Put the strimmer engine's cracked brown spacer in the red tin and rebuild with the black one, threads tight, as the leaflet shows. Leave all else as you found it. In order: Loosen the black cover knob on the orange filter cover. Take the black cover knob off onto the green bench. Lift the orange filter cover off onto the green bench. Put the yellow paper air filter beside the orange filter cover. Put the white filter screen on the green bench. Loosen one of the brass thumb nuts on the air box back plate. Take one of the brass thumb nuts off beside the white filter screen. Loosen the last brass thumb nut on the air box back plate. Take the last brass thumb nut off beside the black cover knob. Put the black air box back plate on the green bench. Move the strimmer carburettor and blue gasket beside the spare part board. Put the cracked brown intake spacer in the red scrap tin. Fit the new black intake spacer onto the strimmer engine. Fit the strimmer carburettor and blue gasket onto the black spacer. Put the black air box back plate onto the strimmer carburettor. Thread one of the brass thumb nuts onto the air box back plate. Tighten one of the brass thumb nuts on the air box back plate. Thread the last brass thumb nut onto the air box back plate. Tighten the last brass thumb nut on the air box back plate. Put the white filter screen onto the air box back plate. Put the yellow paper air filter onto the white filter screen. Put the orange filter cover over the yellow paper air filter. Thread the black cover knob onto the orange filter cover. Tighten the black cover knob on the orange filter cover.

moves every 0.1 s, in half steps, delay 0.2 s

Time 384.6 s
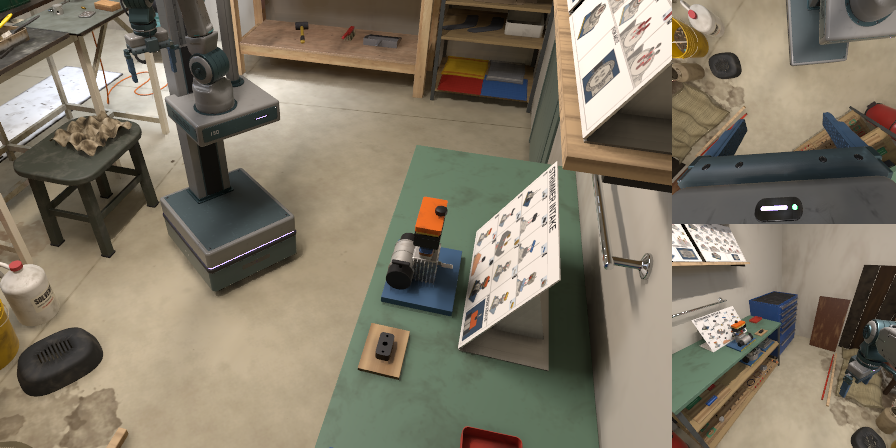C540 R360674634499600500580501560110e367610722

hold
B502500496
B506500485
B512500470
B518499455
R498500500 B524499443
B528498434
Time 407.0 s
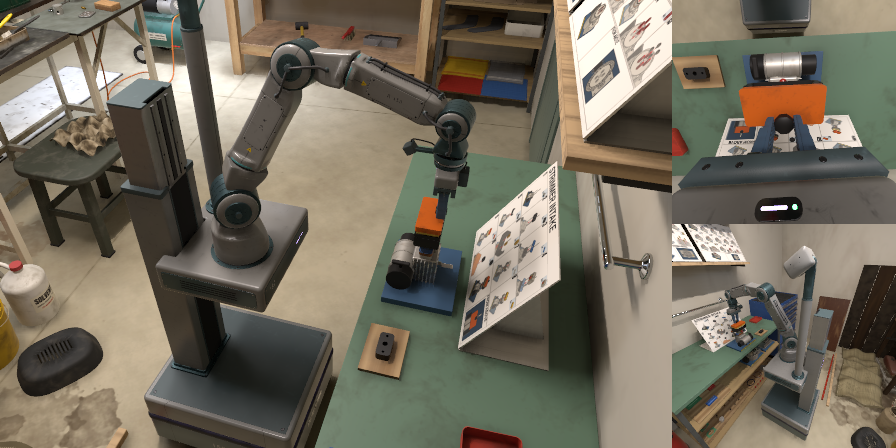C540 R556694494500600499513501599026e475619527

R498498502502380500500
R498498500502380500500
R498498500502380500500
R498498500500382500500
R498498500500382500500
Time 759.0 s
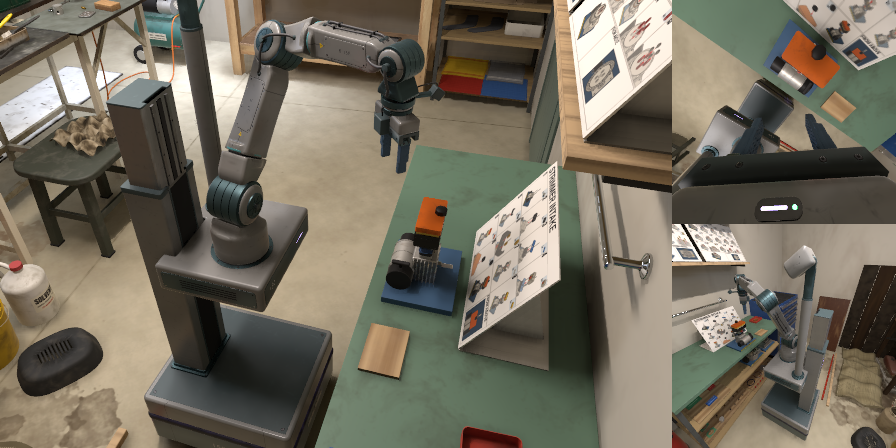C540 R527665502500600500541500409060e463622561

hold
hold
hold
hold
hold
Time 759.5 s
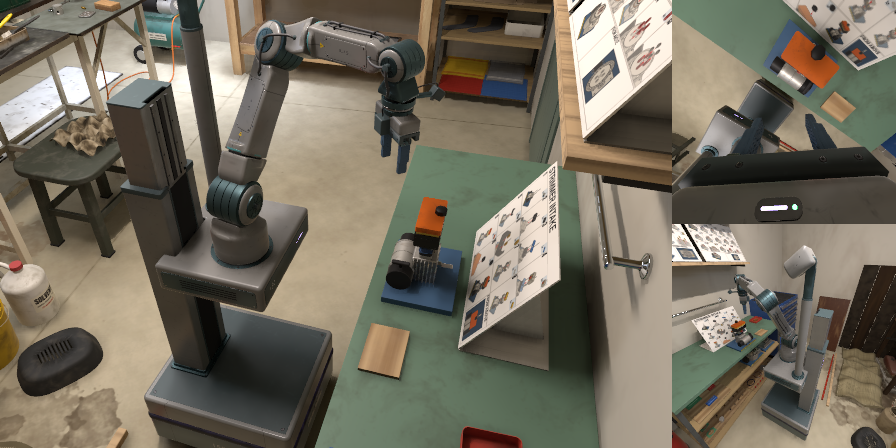C540 R527665502500600500541500409060e463622560

hold
hold
hold
hold
hold
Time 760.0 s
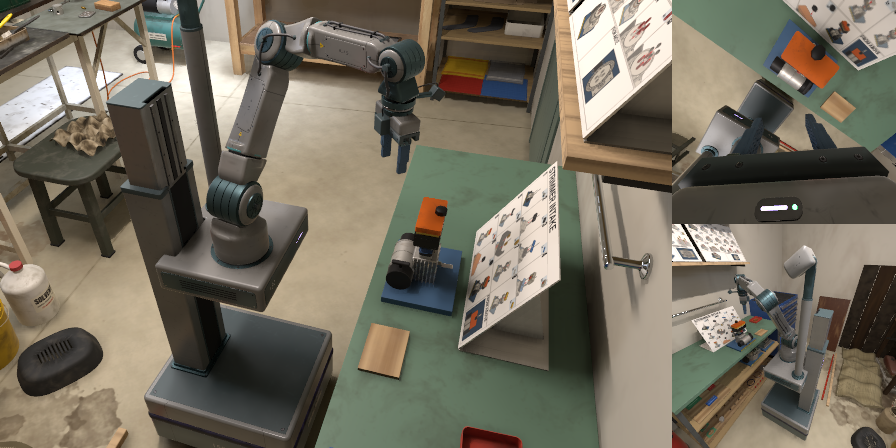C540 R527665502500600500541500409060e463622560

done
